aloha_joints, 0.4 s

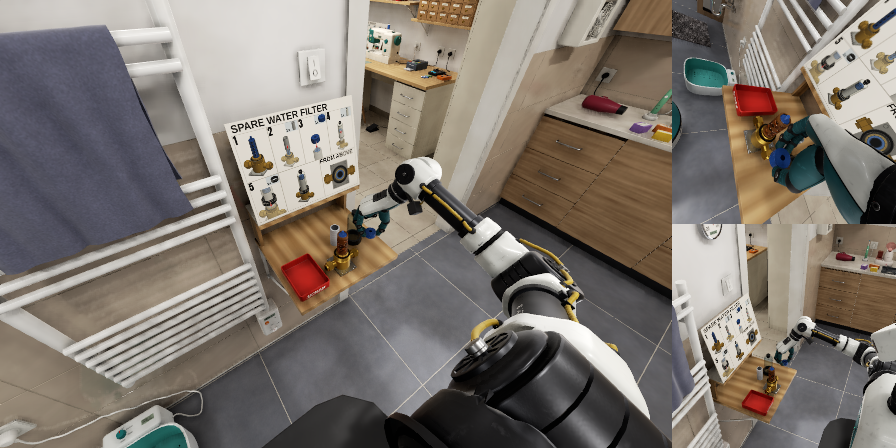R joints 13 58 95 84 -77 -42, 449 -441 145, -1 0 -100, 69 73 0, 24, tips 13 26 124, 24 64 125, 6 65 125, -10 42 56, -22 42 51. Torso joints 378. Base. Head -35 43. Camera 68 -54 684, 59 -41 -69, -57 -82 1
[0.231, 1.020, 1.657, 1.462, -1.347, -0.731, 0.25, 0.013, 0.026, 0.124, 0.024, 0.064, 0.125, 0.006, 0.065, 0.125, -0.010, 0.042, 0.056, -0.022, 0.042, 0.051, 0.378, 0.000, 0.000, 0.000, -0.603, 0.744]

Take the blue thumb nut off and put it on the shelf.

[0.148, 0.914, 1.544, 1.202, -1.102, -0.502, 0.10, 0.015, 0.037, 0.122, 0.023, 0.058, 0.124, 0.006, 0.060, 0.123, -0.010, 0.041, 0.057, -0.021, 0.042, 0.051, 0.378, 0.000, 0.000, 0.000, -0.602, 0.744]
